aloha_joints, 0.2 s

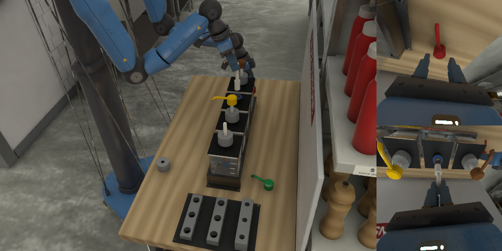R joints -28 10 116 -5 -107 11, 488 -23 307, 33 8 -94, -25 97 -1, 11. L joints 6 3 78 1 -61 -1, 520 259 55, 34 3 -94, -8 100 0, 46. Torso joints 826. Base. Camera 656 -1042 920, -26 71 -65, 96 26 -10
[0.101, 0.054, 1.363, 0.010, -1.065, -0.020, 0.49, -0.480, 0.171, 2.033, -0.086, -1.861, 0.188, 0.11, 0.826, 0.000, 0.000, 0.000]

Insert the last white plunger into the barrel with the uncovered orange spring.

[0.102, 0.054, 1.363, 0.011, -1.064, -0.021, 0.49, -0.483, 0.158, 2.020, -0.086, -1.832, 0.188, 0.00, 0.826, 0.000, 0.000, 0.000]
